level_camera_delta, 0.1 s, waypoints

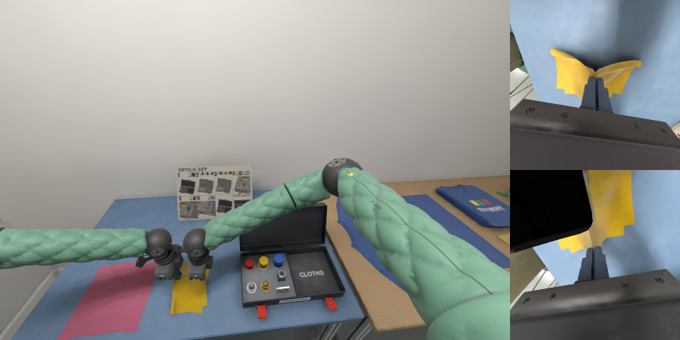R -203 750 386, -7 100 0, 1 0 100, 2. L -297 749 386, 10 99 0, 0 0 100, 2. Base. Camera 837, 0 55 83, 100 0 0

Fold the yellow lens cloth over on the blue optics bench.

R500505500500499500498 L500505500500499499503 B500500500
